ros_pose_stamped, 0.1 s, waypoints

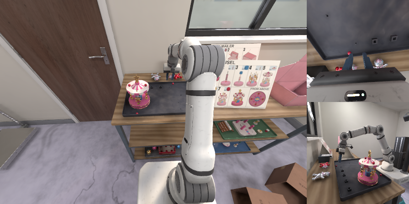R 694 -6 84, 19 0 -98, 5 100 1, 30. Base. Camera 5 147 518, 71 -3 -71, -4 -100 0
pose: {position: {x: 0.6942, y: -0.0055, z: 0.0835}, orientation: {x: 0.025, y: 0.995, z: 0.000, w: 0.097}}
gripper: {position: 0.0298}
base: {forward: 0.0000, left: 0.0000, turn_left: 0.000}

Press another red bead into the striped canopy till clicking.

pose: {position: {x: 0.7074, y: -0.0395, z: 0.0686}, orientation: {x: 0.000, y: 0.996, z: 0.003, w: 0.086}}
base: {forward: 0.0001, left: 0.0000, turn_left: 0.000}
